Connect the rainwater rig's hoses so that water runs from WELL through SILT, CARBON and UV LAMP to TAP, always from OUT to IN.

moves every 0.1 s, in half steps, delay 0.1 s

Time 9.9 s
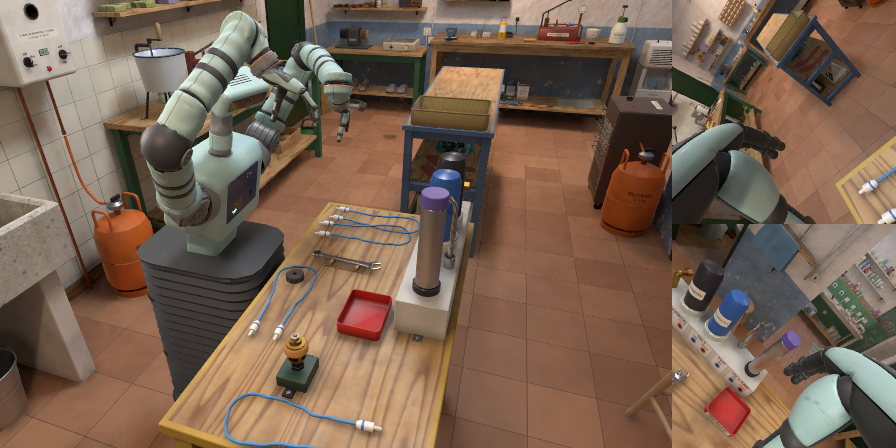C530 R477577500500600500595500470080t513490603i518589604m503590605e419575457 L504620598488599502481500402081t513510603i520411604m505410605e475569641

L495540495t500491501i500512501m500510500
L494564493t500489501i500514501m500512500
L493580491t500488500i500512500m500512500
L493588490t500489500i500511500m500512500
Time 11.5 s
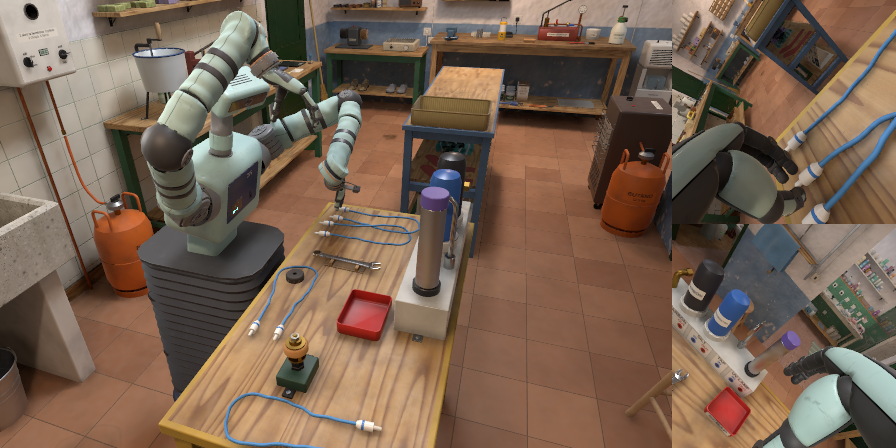C530 R477577500500600500595500470080t513490603i518589604m503590605e419575457 L500680589488599502482500402011t513471602i520448604m505447604e509605629

hold
hold
hold
L498514499500502500500
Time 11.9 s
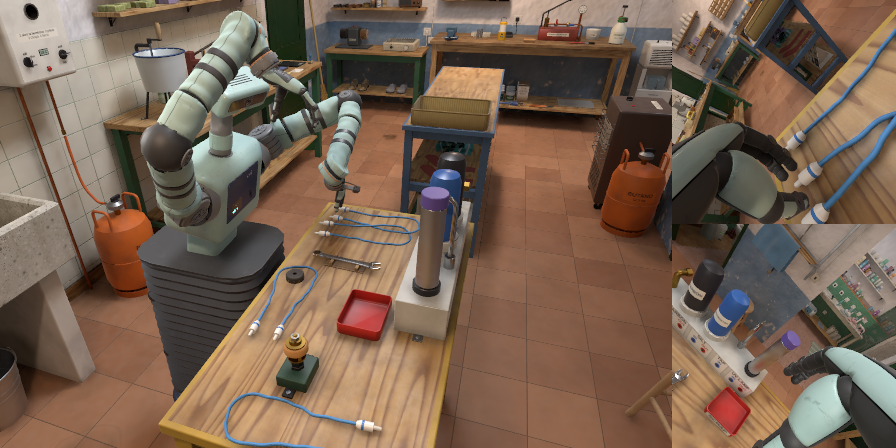C530 R477577500500600500595500470080t513490603i518589604m503590605e419575457 L500680589488599502481500402022t512477605i520443605m505443605e509605629

L498536494500504500500
L498552492e518544482
L498560492500502500500e519554480
L499548496
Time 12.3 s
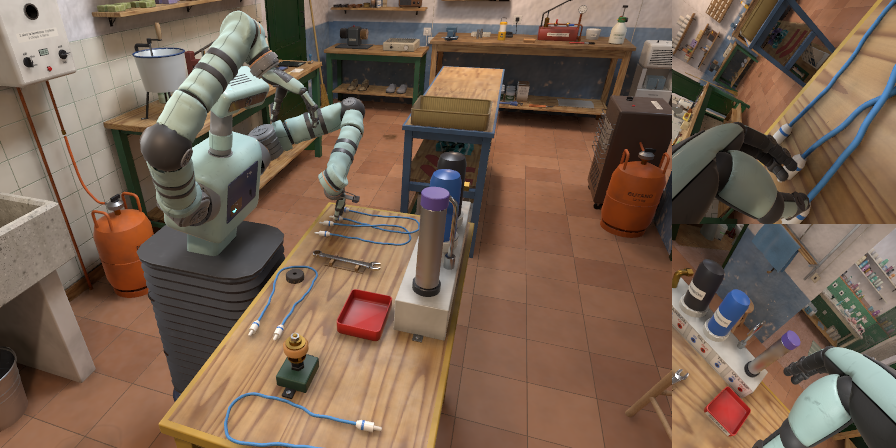C530 R477577500500600500595500470080t513490603i518589604m503590605e419575457 L500689588488599503480500402022t512478605i520443605m505443605e512610626

L498526501
L496508501
hold
hold
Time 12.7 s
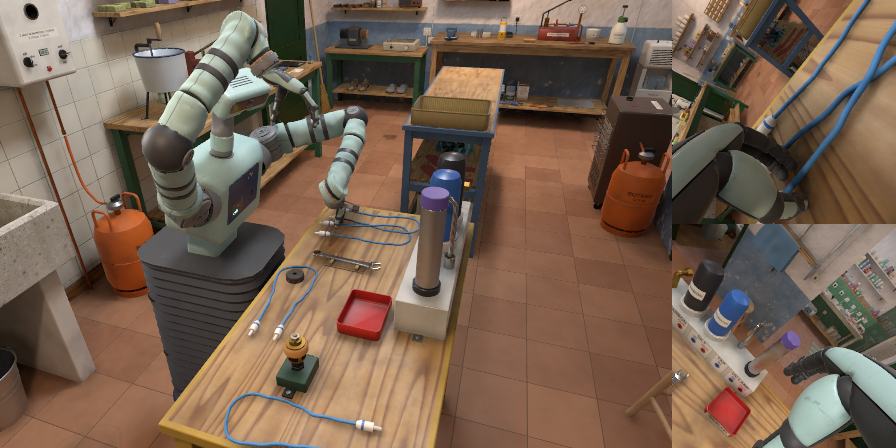C530 R477577500500600500595500470080t513490603i518589604m503590605e419575457 L500695588488599503479500402022t512478605i520443605m505443605e514616624

Lt500496500i500502500m500503500
Lt500494500i500504500m500505500
Li500505500m500505500
Lt500494500i500505500m500505500
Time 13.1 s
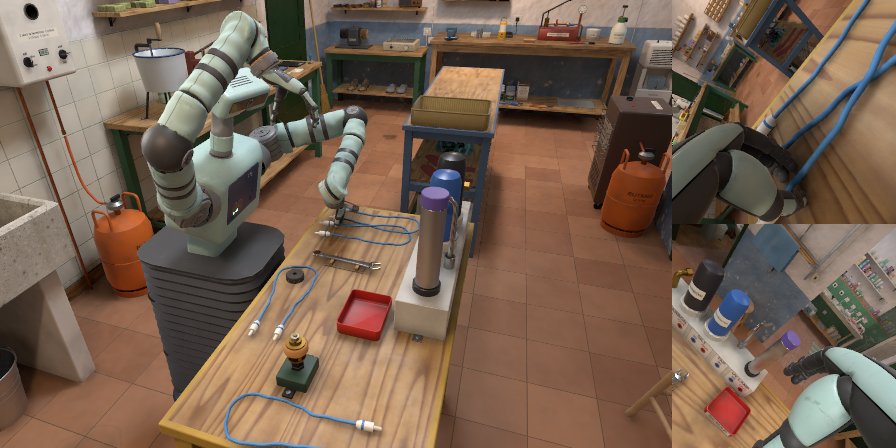C530 R477577500500600500595500470080t513490603i518589604m503590605e419575457 L500695588488599503479500402014t512473605i520446605m505447605e514617624

Lt500495500i500505500m500505500
Lt500495500i500505500m500505500
Lt500495500i500505500m500506500
Lt500494500i500505500m500506500
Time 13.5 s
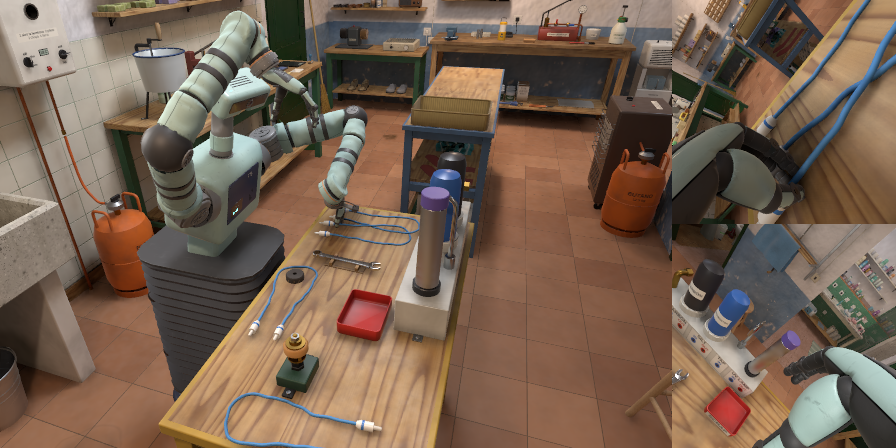C530 R477577500500600500595500470080t513490603i518589604m503590605e419575457 L500695588488599503479500402005t512469605i520451605m505451606e514617624

Lt500493499i500506499m500507499
Lt500496499i499507499m500508499
Lt500497499i499508499m500504499
Lm499503498
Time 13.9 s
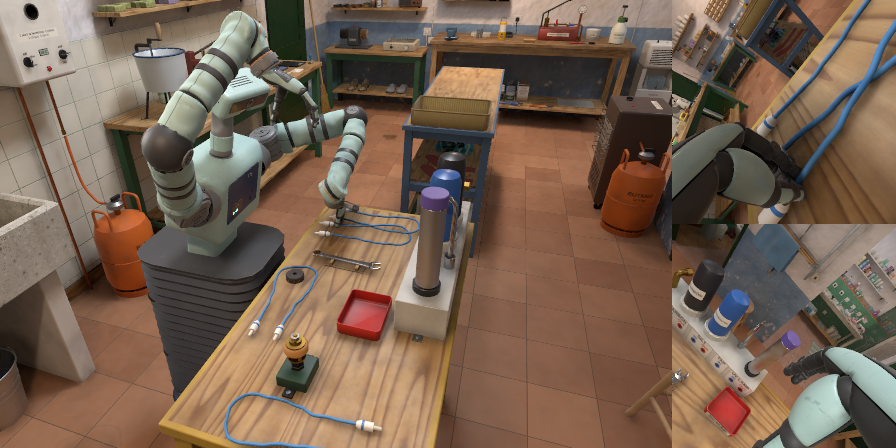C530 R477577500500600500595500470080t513490603i518589604m503590605e419575457 L500695588488599503479500402003t513471606i521454606m506455607e514616624

Li499508498
Lt502477492i497509496m498512494
Lt504463482i494515492m498519489
Lt507453470i492520488m497524484
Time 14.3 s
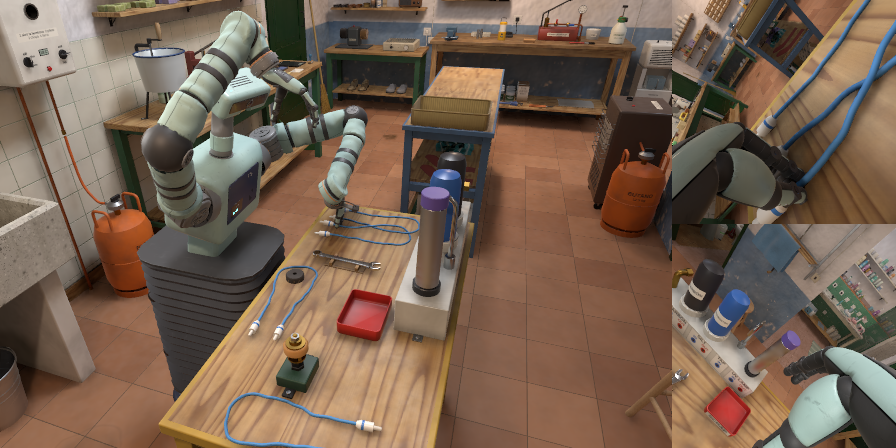C530 R477577500500600500595500470080t513490603i518589604m503590605e419575457 L500695588488599503479500402002t513471606i521458606m504456606e514617624

hold
Lt506455471i492521488
Li492523488m497522485
hold
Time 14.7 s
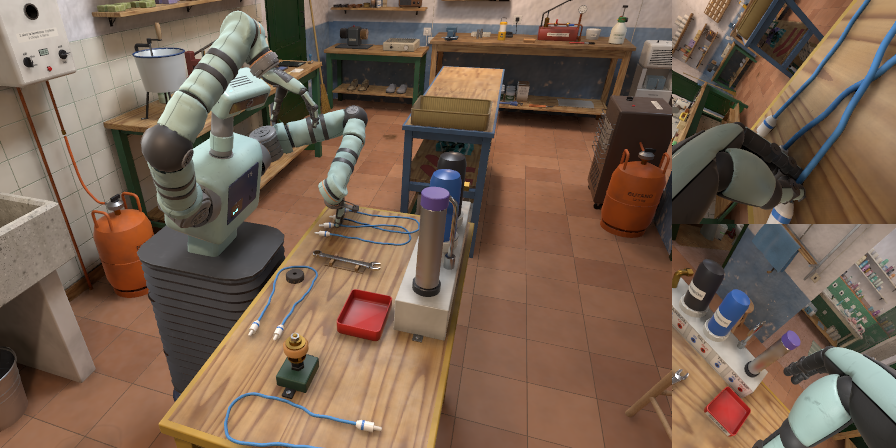C530 R477577500500600500595500470080t513490603i518589604m503590605e419575457 L500695588488599503479500402000t513469606i521455606m506457606e514617624

hold
hold
L501474502
L502452501500498500500
